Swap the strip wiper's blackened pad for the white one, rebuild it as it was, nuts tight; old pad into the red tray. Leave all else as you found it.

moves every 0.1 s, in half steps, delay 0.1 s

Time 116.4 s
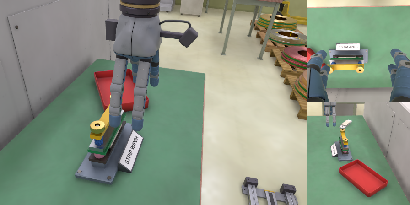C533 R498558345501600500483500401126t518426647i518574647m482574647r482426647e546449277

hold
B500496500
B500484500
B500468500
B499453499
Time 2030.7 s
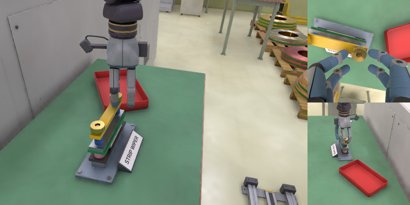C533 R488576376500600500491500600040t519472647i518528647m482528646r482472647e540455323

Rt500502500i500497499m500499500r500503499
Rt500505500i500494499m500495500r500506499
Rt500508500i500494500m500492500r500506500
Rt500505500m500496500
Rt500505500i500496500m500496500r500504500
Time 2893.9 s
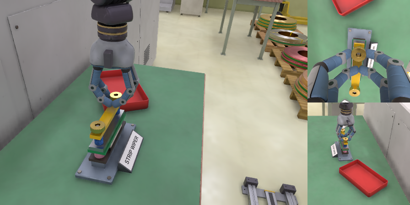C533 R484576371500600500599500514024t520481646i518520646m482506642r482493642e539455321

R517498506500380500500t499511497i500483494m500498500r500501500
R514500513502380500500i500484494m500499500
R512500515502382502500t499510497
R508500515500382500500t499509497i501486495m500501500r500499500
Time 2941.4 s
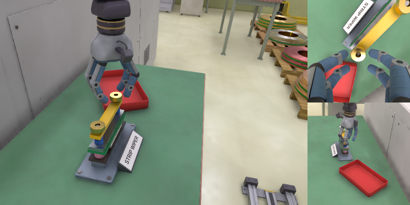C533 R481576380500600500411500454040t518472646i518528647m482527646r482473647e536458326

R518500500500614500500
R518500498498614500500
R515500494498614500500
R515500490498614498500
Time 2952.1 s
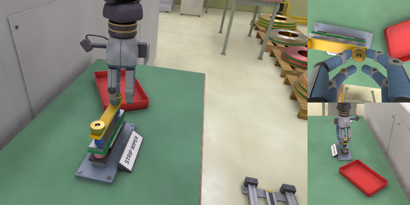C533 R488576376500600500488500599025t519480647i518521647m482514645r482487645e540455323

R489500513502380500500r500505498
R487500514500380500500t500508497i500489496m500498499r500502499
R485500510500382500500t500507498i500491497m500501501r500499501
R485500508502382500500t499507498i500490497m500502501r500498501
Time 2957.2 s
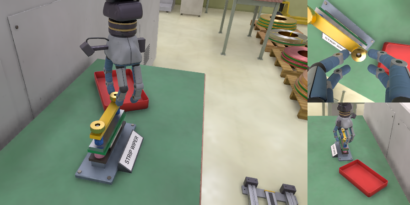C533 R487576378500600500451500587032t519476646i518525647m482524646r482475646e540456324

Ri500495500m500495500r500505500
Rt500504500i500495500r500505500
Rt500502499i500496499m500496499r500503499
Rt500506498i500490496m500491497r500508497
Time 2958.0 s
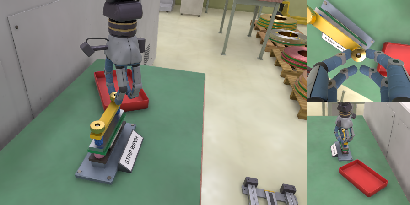C533 R487576378500600500451500587024t519480646i518520646m482506641r482492641e540456324

R498500504502468500500
R495500507502450500500r500503499
R493498507500428500500
R489500507500406500500
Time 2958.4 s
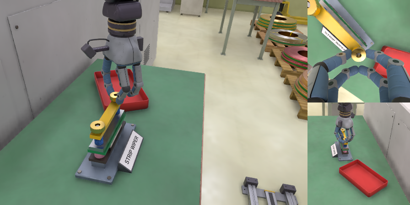C533 R487576379500600500435499576024t520480646i518520646m482506642r482492642e539456324

R487500508502394500500
R485498508502390500500t498509497i500485495m500499500r500501500
R485498508502388500500t498508497i500487496m500500501r500500501
R484500504500388502500t498507498i501489497m500501501r500499501
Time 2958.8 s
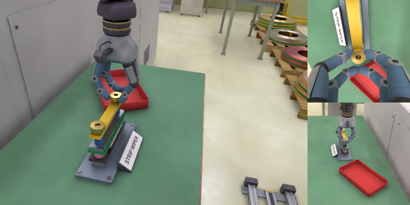C533 R483576379500600500400500507022t520481646i518519646m482506642r482492642e537458325

R484500500500388502500t499507498i501490497m500502501r500498501
R485500494502388500500i501490497
R485498492502388500500t499507498i501491497m500503500r500498500
R488500487502388500500t499505498i501493498m500504501r500496501
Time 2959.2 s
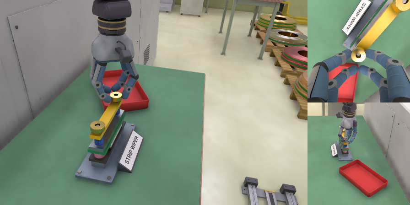C533 R480576379500600500424500435024t519480647i518520647m482508643r482490644e536458325

R492500485500388502500i501493498
R492498485500388502500t499507498i501491497m500499500r500499500
R496500482500390500500t500510497i501488496m500496499r500503499
R500500482502390500500t500511496i501486495m500494497r500506497
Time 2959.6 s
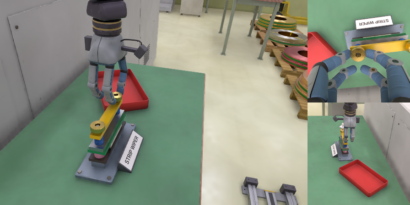C533 R479576377500600500482500402025t519479647i518520647m482510644r482488644e535458324

R502500484502400500500t500512496i501485495m500494498r500507498
R505500487500418500500t499511496i501486495m500497498r500504498
R503500492500446500500i501486495
R502500496500474500500i501487496m500499500r500501500
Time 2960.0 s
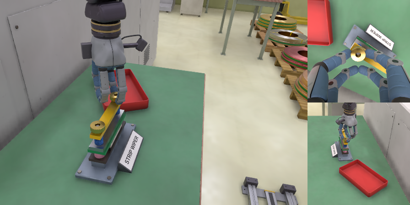C533 R479576373500600500552500415024t519479646i518519646m482506642r482492642e536457322

Rt499510497i501488496m500500501r500500501
Ri501488496
Ri501489497
R500500500500502500500t500505498i500494498
R498500500500508500500t501500500i500499500
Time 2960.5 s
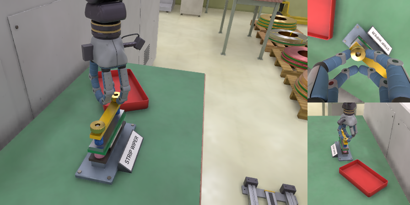C533 R480576373500600500558500418024t519479647i518519646m482507643r482492643e536457322

R498500502500520500500t500499500i500501500m500500499r500499500
R496500504500534500500m500501500
R497500508500558500500t499499500i500501500m500502500r500498500
R497500512500588500500i500501500
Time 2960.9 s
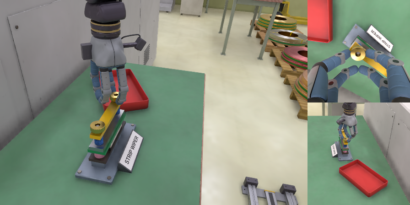C533 R479576374500600500542500409028t519477647i518521647m482507643r482491643e535457323

R500500516498608500500t500495499i500505499m500506500r500494500
R500500518498616500500t500492499i500507500m500515502r500486502
R504500518500616500500t500494500i500506500m500517503r500485503
R508500517500616500500t500498501m500514503r500488503
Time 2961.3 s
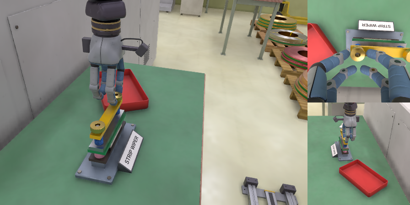C533 R479576377500600500479500402036t518473646i518525646m482512643r482486644e535458324

R512500515500616500500t500501500m500509501r500493501
R514502513498616500500t500502500m500504501
R515500506498616500500r500498500
R517500504498616500500m500501500
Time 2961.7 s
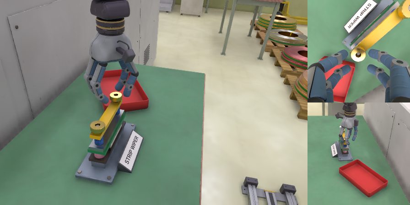C533 R481576380500600500410500457040t518471647i518528646m482527646r482473646e536458326

R518500502500616500500m500501500
R518502500500616498500r500499500
R515500494498616498500
R515500490498616500500
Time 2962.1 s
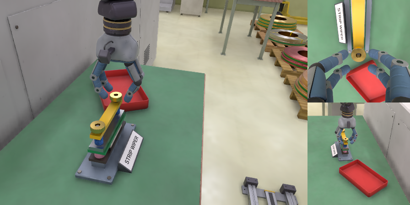C533 R485576380500600500407500536040t518472647i518528646m482528646r482473646e538457325

R513500488500616500500
R511500487500616500500
R506500483500616500500
R504500483498616500500
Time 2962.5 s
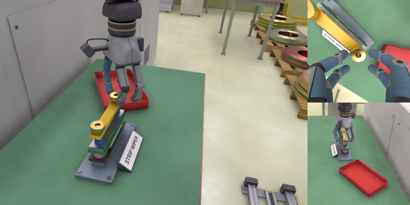C533 R487576378500600500453500588040t518472647i518528646m482528646r482472646e540456324

R500500482498614500500
R498500482498616500500
R494500483500616500500
R490500487500616498500
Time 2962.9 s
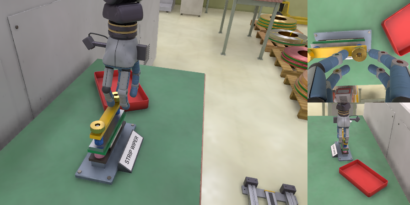C533 R487576374500600500541500591040t518472647i518528646m482528646r482472646e540455321

R486500487498616498500
R485500490498616500500
R485500494500616500500
R484500498500616500500
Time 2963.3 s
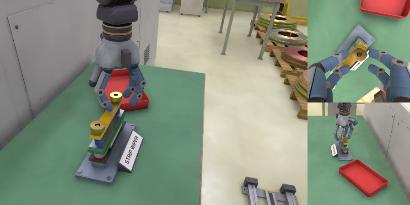C533 R485576371500600500594500533040t518472647i518528646m482528646r482472646e539455321

R482502500498616500500
R482500502498616500500
R486500504500592500500
R492500503500548500500
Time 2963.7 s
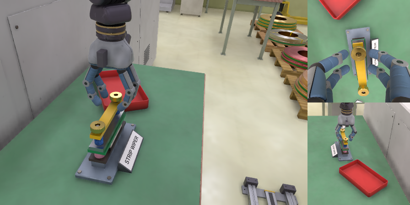C533 R482576372500600500593500464040t518472647i518528646m482528646r482472646e537456321

R498500502500514500500
hold
R502500500
Rt500503500i500497500m500497500r500503500
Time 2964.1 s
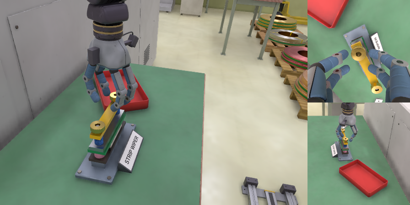C533 R481576372500600500583500445040t518472647i518528646m482528646r482472646e537456322

Rt500507500i500493500m500494500r500506500
Rt500505500i500495500m500490500r500510500
Rt500505500i500495500m500496500r500504500
Rt500505500i500495500m500496500r500504500
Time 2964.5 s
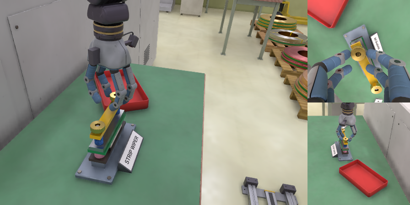C533 R481576372500600500583500445029t518477647i518523646m482521646r482479646e537456321

Rt500502500i500498500
Rt500506498i500492498m500492498r500508498
Rt500510496i500486495m500487495r500513495
Rt500511495i500484493m500485494r500514494
Rt500513496i500482494m500488496r500512496
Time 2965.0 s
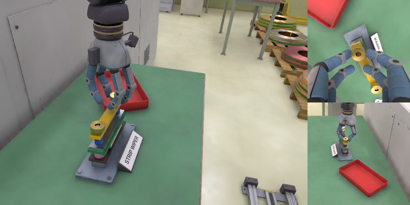C533 R481576372500600500583500445025t518479647i518521646m482514645r482486645e537456321

R500500500500496500500i500483494
R502500500500486500500m500497499r500504499
R504500498500470500500t500512496m500497499r500503499
R508500497500450500500t500510497i500486496m500499500r500501500
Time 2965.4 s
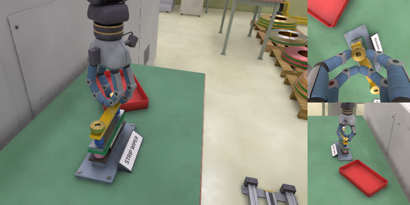C533 R481576372500600500587500450024t518480647i518520646m482506642r482494642e537456321

R512500497500426500500t500508497i500488496m500501500r500499500
R516500498502402500500t499507498i500490497m500502501r500497501
R516500500502388500500t499506498i500491498m500504502r500496502
R516500502500382500500m500503501r500497501
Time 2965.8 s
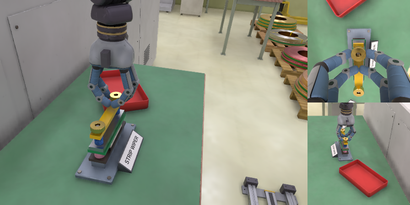C533 R483576372500600500600500494025t519480647i518520646m482508643r482492643e538455321

R515500506500380500500i500492498m500503501r500497501
R513498511500380500500
R512500515502382502500i500490497
R508500517502382502500m500499500r500501500
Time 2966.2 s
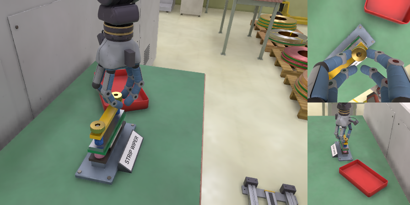C533 R487576373500600500565500576025t519480646i518522647m482511644r482489644e540455321

R508500515502380500500t500507498i500488496m500498499r500503499
R502500518500380500500t500505498i500491497m500501500r500500501
R500500518500382500500i500490497m500501500r500499500
R496500517500382500500t499504499i500492498m500503501r500497501
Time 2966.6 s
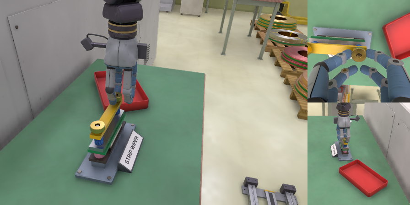C533 R488576376500600500488500599025t519480646i518521647m482510644r482490644e540456323

R492498515502380500500t499504499i501494498m500503501r500496501
R489500513502380500500t499505498i501492497m500501500r500499500
R487500512502382500500i501492498
R483500508500382500500m500499500
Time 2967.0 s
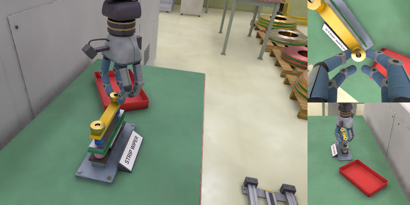C533 R486576379500600500419500558025t518480646i518521646m482513644r482487645e538457325

R482498504500382500500t500506499i501492498r500501500
R482500500500382500500
R482500498502380502500t500507498i501491497m500498499r500502499
R483500496502380502500t500508498i501490497m500497499r500503499
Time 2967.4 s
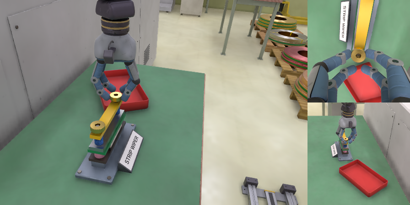C533 R482576380500600500402500480025t519479647i518520647m482512644r482488644e536458326

R485500490502382502500t499506498i501493498m500501500r500499500
R484500488502382500500i501493498m500500501r500500501
R490500483500382500500t499505498i501494498m500503501r500497501
R492500485500382500500i501494498
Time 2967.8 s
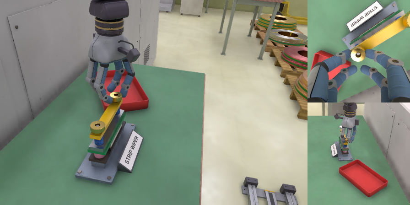C533 R480576378500600500449500414025t519479647i518520646m482511644r482488644e535458325

R498500482500382500500t500507498i501493498m500500499r500500499
R500500482502380500500t500506498i501494498m500501500r500499500
R502500484502394502500t500508497i501491497m500498499r500503499
R503500488500416500500t500508497i501490497m500497499r500503499
